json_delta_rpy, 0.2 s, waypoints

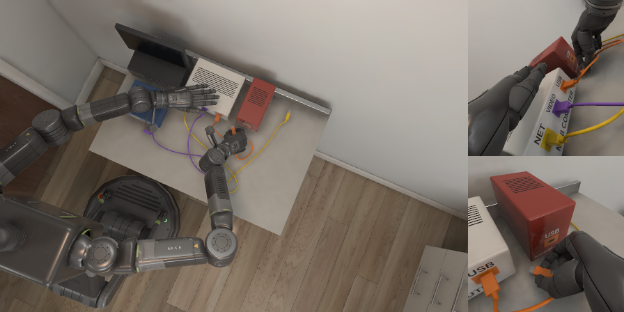R 550 -417 20, 44 30 -85, 56 -83 0, 4, tips 17 34 124, 16 61 126, 6 45 63, -10 42 56, -22 42 51. L 583 -249 68, 26 -34 -91, -38 83 -42, 29, tips 55 -104 75, 26 -143 97, 4 -153 102, -18 -145 97, -40 -123 85. Base. Camera 271 -523 1363, 14 5 -99, 35 -94 0

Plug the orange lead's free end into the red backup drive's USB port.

{"right": {"position": {"x": -9.3, "y": -11.4, "z": 18.2}, "rotation": {"roll": -0.7, "pitch": 0.2, "yaw": -11.7}, "grip": 0.00, "thumb": {"thumb_x": 0.1, "thumb_y": 10.0, "thumb_z": -3.0}, "index": {"index_x": 0.7, "index_y": -10.8, "index_z": -3.3}, "middle": {"middle_x": -0.1, "middle_y": -0.5, "middle_z": 0.4}, "little": {"little_x": 0.7, "little_y": -0.8, "little_z": 0.6}}, "left": {"position": {"x": -0.7, "y": 0.6, "z": 0.8}, "thumb": {"thumb_x": 0.0, "thumb_y": 0.4, "thumb_z": 0.4}, "index": {"index_x": 0.2, "index_y": -0.4, "index_z": 0.0}, "middle": {"middle_x": 0.0, "middle_y": -0.5, "middle_z": 0.2}, "ring": {"ring_x": -0.2, "ring_y": 0.4, "ring_z": 0.3}}, "base": {"forward": 0.1, "left": 0.0, "turn_left": 0.0}}
